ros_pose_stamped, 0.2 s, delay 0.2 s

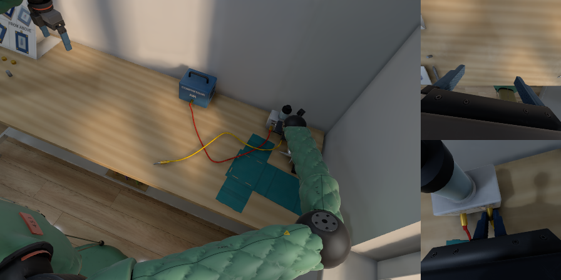R 1022 -406 32, 49 11 -87, 23 -97 0, 13. L 628 463 305, 0 0 -100, 0 -100 0, 110. Base. Camera 210 -423 952, 51 24 -82, 56 -82 11
right_pose: {position: {x: 1.0221, y: -0.4060, z: 0.0322}, orientation: {x: -0.960, y: -0.110, z: -0.258, w: 0.029}}
right_gripper: {position: 0.0125}
left_pose: {position: {x: 0.6283, y: 0.4630, z: 0.3055}, orientation: {x: 1.000, y: 0.000, z: -0.002, w: 0.001}}
left_gripper: {position: 0.1100}
base: {forward: 0.0000, left: 0.0000, turn_left: 0.000}

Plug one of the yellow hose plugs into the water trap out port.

right_pose: {position: {x: 1.0207, y: -0.4055, z: 0.0316}, orientation: {x: -0.960, y: -0.110, z: -0.257, w: 0.029}}
right_gripper: {position: 0.0345}
left_pose: {position: {x: 0.6278, y: 0.4629, z: 0.3057}, orientation: {x: 1.000, y: 0.000, z: -0.002, w: 0.001}}
base: {forward: -0.0002, left: 0.0000, turn_left: -0.001}
